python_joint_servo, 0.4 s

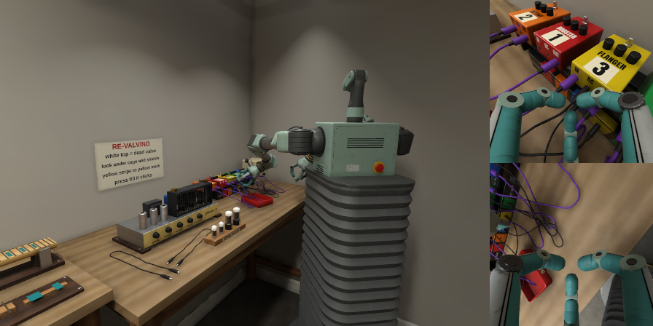R joints 103 9 -117 114 69 -57 -87, 479 92 123, 39 40 -83, -58 -60 -56, 20, tips 0 -18 133, 15 9 132, -15 9 133. L joints 86 24 -121 62 104 -126 -54, 594 423 82, -4 86 -52, 81 33 49, 17, tips 0 16 132, 15 -9 132, -14 -9 132. Torso joints 419. Base. Camera -987 567 482, 98 -11 -17, -11 -99 1
right.servo_j([1.791, 0.162, -2.046, 1.989, 1.196, -0.988, -1.516])
right.gripper.move(0.020)
right.move_thumb(0.000, -0.018, 0.133)
right.move_index(0.015, 0.009, 0.132)
right.move_middle(-0.015, 0.009, 0.133)
left.servo_j([1.494, 0.411, -2.107, 1.076, 1.817, -2.207, -0.946])
left.gripper.move(0.017)
left.move_thumb(0.000, 0.016, 0.132)
left.move_index(0.015, -0.009, 0.132)
left.move_middle(-0.014, -0.009, 0.132)
torso.move(0.419)
base.move(0.000, 0.000, 0.000)

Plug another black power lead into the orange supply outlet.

right.servo_j([1.880, 0.131, -2.076, 1.941, 1.472, -0.786, -2.031])
right.move_index(0.016, 0.010, 0.133)
right.move_middle(-0.016, 0.009, 0.133)
left.servo_j([1.569, 0.425, -2.148, 1.213, 1.943, -2.296, -0.812])
left.gripper.move(0.021)
left.move_thumb(0.000, 0.018, 0.133)
left.move_index(0.016, -0.010, 0.133)
left.move_middle(-0.016, -0.009, 0.132)
